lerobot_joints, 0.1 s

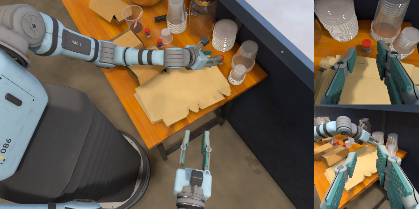R joints 46 -11 51 -109 90 -77, 483 101 262, -9 98 -20, 99 7 -8, 36. L joints 13 24 87 -13 -66 -128, 486 480 102, 52 57 -64, 75 -67 1, 36. Torso joints 368. Camera 476 -54 860, -18 35 -92, 96 24 -10
{"right_j1.pos": 45.8, "right_j2.pos": -10.9, "right_j3.pos": 51.3, "right_j4.pos": -109.4, "right_j5.pos": 89.9, "right_j6.pos": -77.4, "right_grip.pos": 30, "left_j1.pos": 13.2, "left_j2.pos": 24.2, "left_j3.pos": 87.0, "left_j4.pos": -13.4, "left_j5.pos": -66.3, "left_j6.pos": -128.0, "left_grip.pos": 30, "t1.pos": 368.0}

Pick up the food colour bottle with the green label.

{"right_j1.pos": 45.9, "right_j2.pos": -10.9, "right_j3.pos": 50.7, "right_j4.pos": -109.4, "right_j5.pos": 89.7, "right_j6.pos": -77.8, "right_grip.pos": 30, "left_j1.pos": 14.1, "left_j2.pos": 24.2, "left_j3.pos": 83.9, "left_j4.pos": -13.5, "left_j5.pos": -64.0, "left_j6.pos": -127.9, "left_grip.pos": 30, "t1.pos": 368.1}
